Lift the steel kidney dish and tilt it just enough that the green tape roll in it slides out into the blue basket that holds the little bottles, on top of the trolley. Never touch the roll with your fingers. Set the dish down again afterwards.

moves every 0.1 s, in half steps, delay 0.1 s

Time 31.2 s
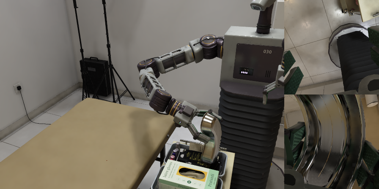C528 R563649470585534459553455572085e505637594 L629629474500600499410500544112e727597471

hold
R504496501
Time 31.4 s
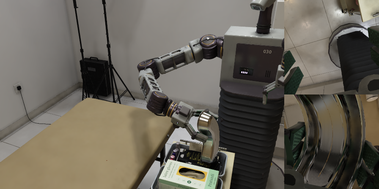C528 R561649471586530458551454573085e505639596 L629629474500600499410500544112e727597471

hold
R501496503
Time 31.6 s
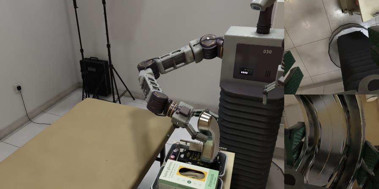C528 R562649470586530458551454573085e505639596 L629629474500600499410500544112e726597471

hold
hold
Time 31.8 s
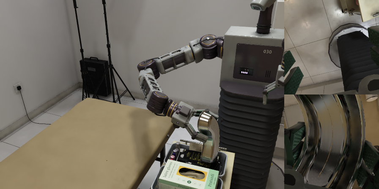C528 R562649471586530458551454573085e505638596 L629629474500600499410500544112e726597471

R504494501
hold
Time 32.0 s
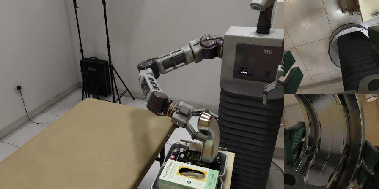C528 R562649471586530458551454573085e505638596 L629629474500600499410500544112e726597471

hold
hold
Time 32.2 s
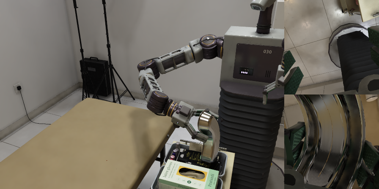C528 R562649471586530458551454573085e505638596 L629629474500600499410500544112e726597471

hold
hold
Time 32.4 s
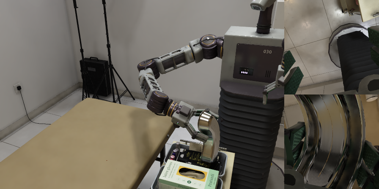C528 R562649471586530458551454573085e505638596 L629629474500600499410500544112e726597471

hold
R507496498498500499500
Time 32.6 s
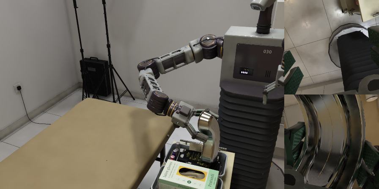C528 R562649471586530458551454573085e505638596 L629629474500600499410500544112e726597471

R513496494
R521492486
